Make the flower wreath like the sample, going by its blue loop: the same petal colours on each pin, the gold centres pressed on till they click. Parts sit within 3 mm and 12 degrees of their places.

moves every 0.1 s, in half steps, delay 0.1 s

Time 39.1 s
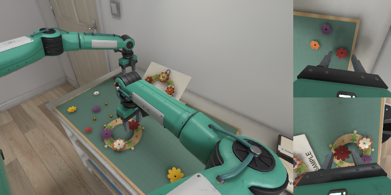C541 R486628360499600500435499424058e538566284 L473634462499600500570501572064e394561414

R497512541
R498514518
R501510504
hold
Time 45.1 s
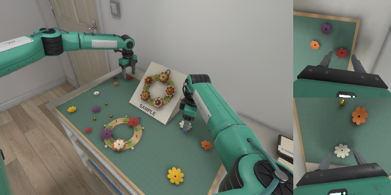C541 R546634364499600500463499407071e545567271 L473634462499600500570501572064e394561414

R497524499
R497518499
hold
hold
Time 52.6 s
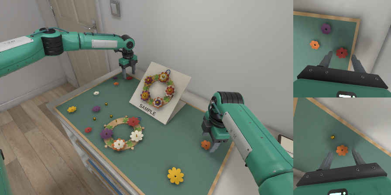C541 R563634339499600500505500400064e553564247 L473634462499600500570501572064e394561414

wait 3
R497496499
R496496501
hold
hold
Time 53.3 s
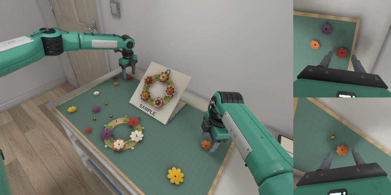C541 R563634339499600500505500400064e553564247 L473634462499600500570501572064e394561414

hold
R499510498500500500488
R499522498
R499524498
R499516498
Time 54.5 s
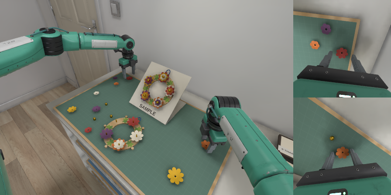C541 R563639340499600500505500400052e552567248 L473634462499600500570501572064e394561414

hold
hold
hold
hold
R496476498500502500500
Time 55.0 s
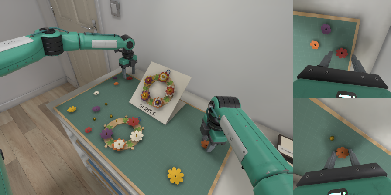C541 R563639340499600500505500400043e552567248 L473634462499600500570501572064e394561414

R489454498500504500500
R462444502500506500500
R433450505500510500500
R409468509500512500500
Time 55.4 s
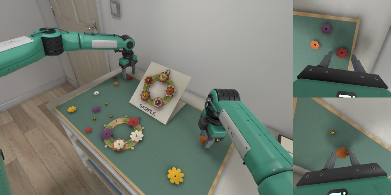C541 R555629340499600500500500400043e553562247 L473634462499600500570501572064e394561414

R397486510500514500500
R395496509500514500500
R395498509501514502500
R393500510501514502500e492500537
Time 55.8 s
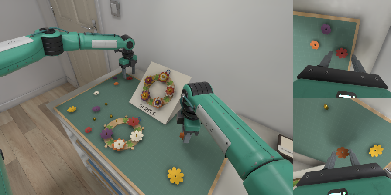C541 R536627342500600500491500400043e552562249 L473634462499600500570501572064e394561414

R395500509500516500500
R395498509500516500500
R395498509500516500500
R395498509501516502500
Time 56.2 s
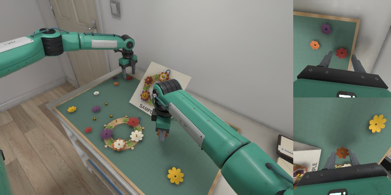C541 R514627344500600500480500402043e551562257 L473634462499600500570501572064e394561414

R395498509501516502500
R395498509498514501500
R395500509498514501500
R395500509500514500500
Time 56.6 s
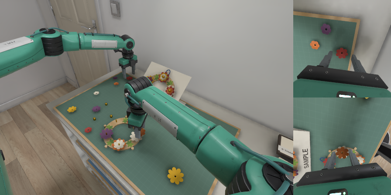C541 R489627347500600499468499405043e544564272 L473634462499600500570501572064e394561414

R395500509500514500500
R399498508500514500500
R405498507501512502500
R419502505501510502500
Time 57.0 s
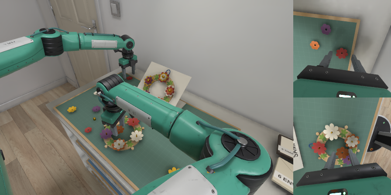C541 R467627349500600500458499409043e536566286 L473634462499600500570501572064e394561414

R435506504
R460512501500504500500
R480514499
R494510499
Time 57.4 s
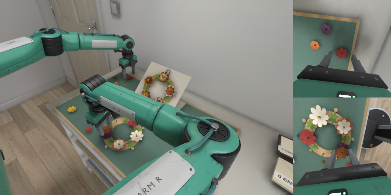C541 R458629350500600499455499411043e531568292 L473634462499600500570501572064e394561414

hold
hold
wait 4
R502498496
hold
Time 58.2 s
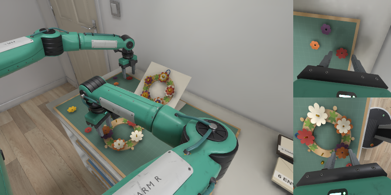C541 R457630350500600499455499411043e531569293 L473634462499600500570501572064e394561414

hold
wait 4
R498504497
R499508498503500501500
R501514497
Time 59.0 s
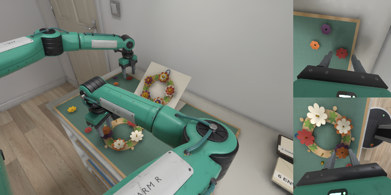C541 R457631350500600500455499411043e531569293 L473634462499600500570501572064e394561414

R501516497
R501518497
R501514497
R501508497
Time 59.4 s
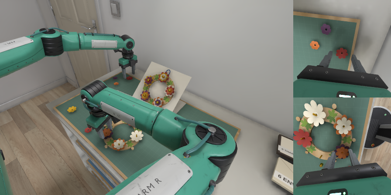C541 R458635350499600500455500411043e531571292 L473634462499600500570501572064e394561414

hold
hold
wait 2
R499498498500500500528
hold
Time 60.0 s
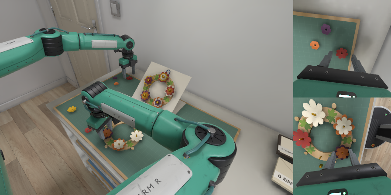C541 R458635350499600500455500411044e531572292 L473634462499600500570501572064e394561414

hold
hold
R507488493
R517472486500502500500
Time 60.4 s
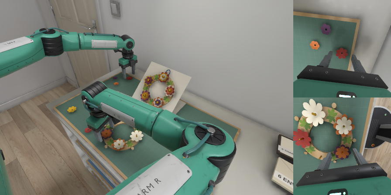C541 R458635350499600500455500411071e531571292 L473634462499600500570501572064e394561414

R540464473500504500500e531472467
R567472456500504500500
R585486444500506500500
R592494440500508500500
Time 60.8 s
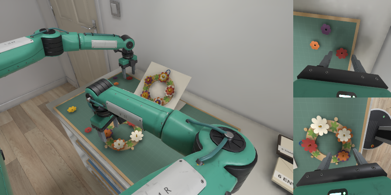C541 R468629344499600500453500412071e540567280 L473634462499600500570501572064e394562414

R595498440500508500500
R595498440500510500500
R595498440498510501500
R595498440497508499500
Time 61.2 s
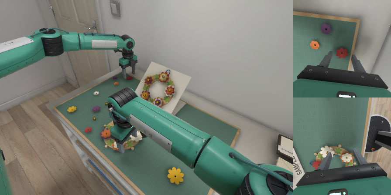C541 R486629333499600501448500415071e548566263 L473634462499600500570501572064e394562414

R595498440499508498500
R592498440500508500500
R593498441500508500500e512488400
R590500443499508498500e507484408
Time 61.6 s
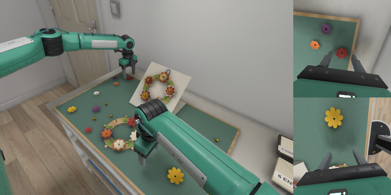C541 R506629321499600500443500418071e554564240 L473634462499600500570501572064e394562414

R581504449499508498500
R567510456
R547514470500504500500
R523520484
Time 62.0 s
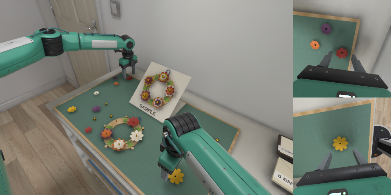C541 R524630310499600500439499421071e554562222 L473634462499600500570501572064e394562414

R507518493
hold
R499500498
hold
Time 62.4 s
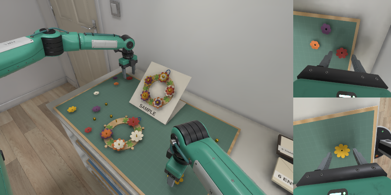C541 R527634308499600500438499422071e554564219 L473634462499600500570501572064e394562414

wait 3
R498498501
R497498502
hold
hold
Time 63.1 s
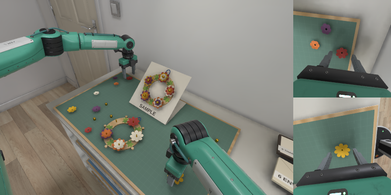C541 R527634308499600500438499422071e554564219 L473634462499600500570501572064e394562414

hold
R497510499500500500496
R497522499
R497524499
R497518499
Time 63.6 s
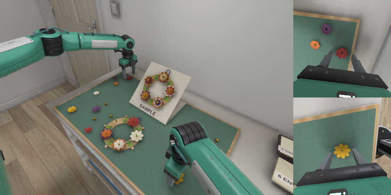C541 R527637308499600500437499422067e554566220 L473634462499600500570501572064e394562414

hold
hold
R499498498
hold
hold
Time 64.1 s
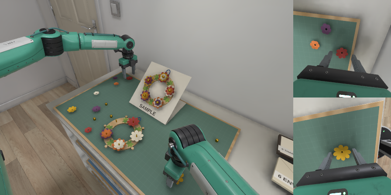C541 R527639308499600500438499422067e554566220 L473634462499600500570501572064e394562414

R499498498499500498490
hold
hold
hold
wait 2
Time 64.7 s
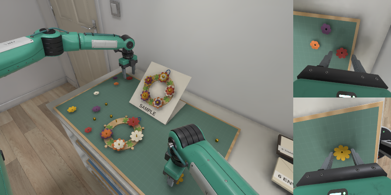C541 R527639308500600499438499422057e554566221 L473634462499600500570501572064e394562414

R498476501
R492454506
R469444526
R448452548e503482571
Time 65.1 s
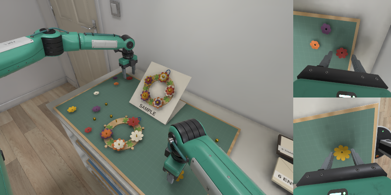C541 R526633309500600500437499422057e554564221 L473634462499600500570501572064e394562414

R433470565e502488591
R424488574
R420498574
R421496576
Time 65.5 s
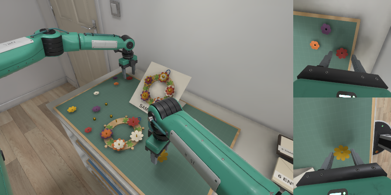C541 R509627326500600499438499422057e553563244 L473634462499600500570501572064e394562414

R423498575503502501500
R423498575
R422500573
R422500573e455504604
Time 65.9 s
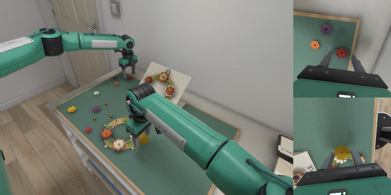C541 R492627342500600500437499422057e547565267 L473634462499600500570501572064e394562414

R422498573e450502600
R424498574e447504592
R425500571e442508588
R430500567502502499500
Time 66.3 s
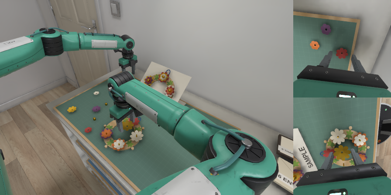C541 R478627356500600499437499422057e539565282 L473634462499600500570501572064e394561414

R439500556
R451502546
R469510529501500502500
R485516513
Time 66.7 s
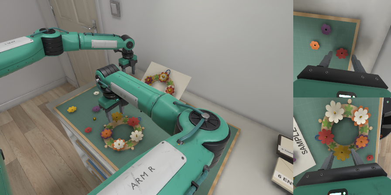C541 R465628368500600499436500423057e528566297 L473634462499600500570501572064e394561414

hold
R499502498
hold
hold
hold
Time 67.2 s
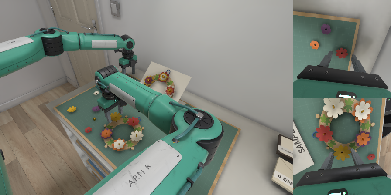C541 R464630369499600500436499423057e525567299 L473634462499600500570501572064e394561414

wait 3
R501498494
hold
R502498496
hold
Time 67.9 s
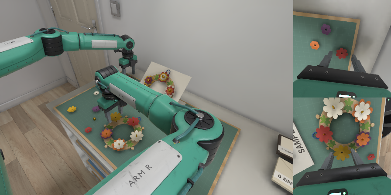C541 R465630369499600500436499423057e526567298 L473634462499600500570501572064e394561414

hold
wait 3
R499502498
R501508497
R501516497
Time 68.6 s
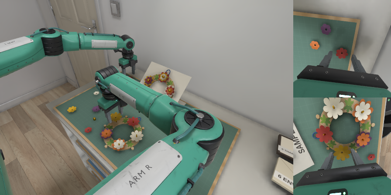C541 R465631369499600500436499423057e526567298 L473634462499600500570501572064e394561414

R501524497
R498524497
R499520496
R501510497
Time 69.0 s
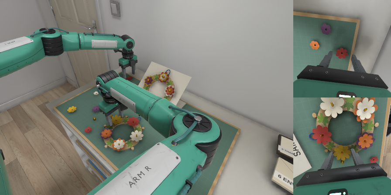C541 R465636369499600500436499423057e525570298 L473634462499600500570501572064e394561414

hold
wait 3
R501498497500502500507
hold
hold
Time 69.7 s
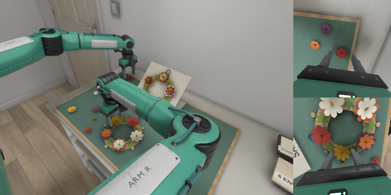C541 R465637369499600500436499423057e525571298 L473634462499600500570501572064e394561414

hold
hold
hold
R505486497
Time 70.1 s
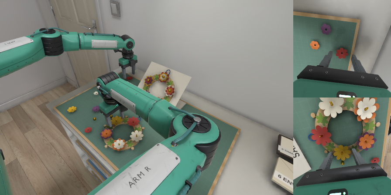C541 R465637369499600500435499424064e525571298 L473634462499600500570501572064e394561414

R513468494
R538458488
R570466481
R595478476
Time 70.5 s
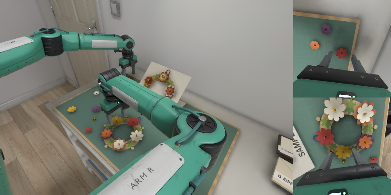C541 R470631368500600500436499424064e530567293 L473634462499600500570501572064e394561414

R605490477500502500500
R607496475
R606498474
R606498474500502500500
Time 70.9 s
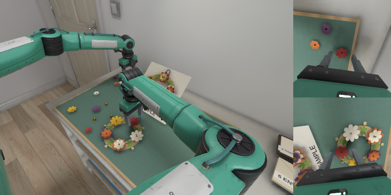C541 R493629363499600500435499424064e540565280 L473634462499600500570501572064e394561414

R607498475
R608498474
R607498473500502500500
R606498474
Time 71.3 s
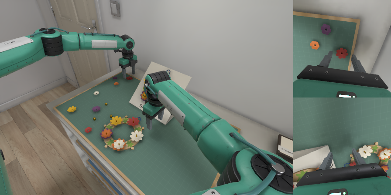C541 R513629359499600500434499425064e545565271 L473634462499600500570501572064e394561414

R607498475
R607498475
R606498474501502497500
R606498474
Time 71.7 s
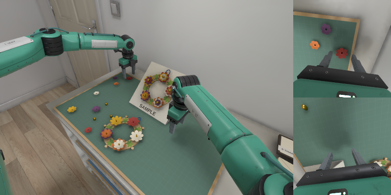C541 R536629354498600500434499425064e549564261 L473634462499600500570501572064e394561414

R607498475500502500500
R605498477500502500500
R602500476
R591502477
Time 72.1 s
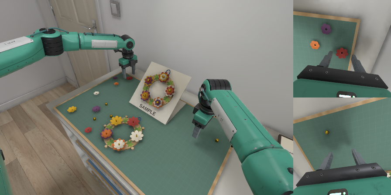C541 R559629349498600500432499426064e551564256 L473634462499600500570501572064e394561414

R574508481
R550514488499502498500
R525520495
R508516497
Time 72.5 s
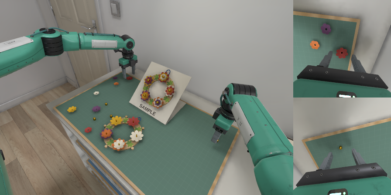C541 R575631345498600500432499427064e551565255 L473634462499600500570501572064e394561414

R501508497502500499500
hold
hold
hold
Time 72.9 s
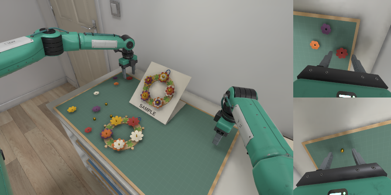C541 R576634345499600500432499427064e551566255 L473634462499600500570501572064e394561414

hold
hold
hold
R497498499
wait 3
L498510497500500500488
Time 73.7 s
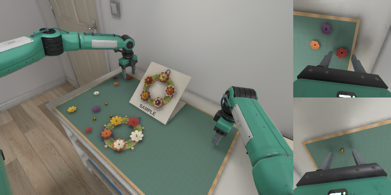C541 R576634345499600500432499427064e551566255 L473634462499600500570501572064e394561414

L499520496
L499522496
L501514497501500497500
L499506498
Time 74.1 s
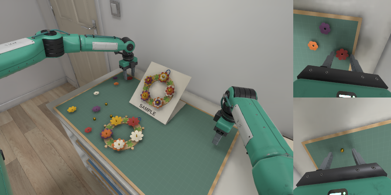C541 R576634345499600500432499427064e551566255 L473638461499600500570501572052e395563414

hold
hold
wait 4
L499496496
hold
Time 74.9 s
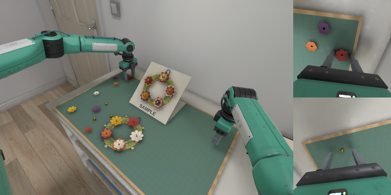C541 R576634345499600500432499427064e551566255 L473639461500600500570500572052e394564414

hold
L498498497
hold
L498498497500500500490
hold
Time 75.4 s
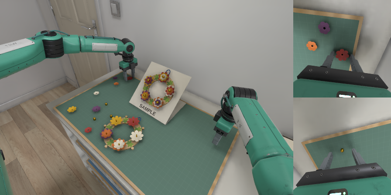C541 R576634345499600500432499427064e551566255 L473638461500600500570500572050e394564414

hold
hold
hold
hold
L499472496
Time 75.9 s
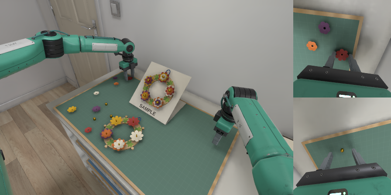C541 R576634345499600500432499427064e551566255 L473639461500600500570500572042e394564414

L498450487500504500500
R499496498 L496440455500508500500
L495456440501508502500
L496478462e492484503
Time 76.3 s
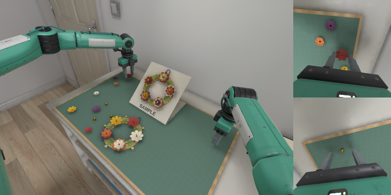C541 R576634345499600500432499427064e551566255 L473630455500600500572500569042e390560415

L498496487500502500500
hold
hold
L497496499
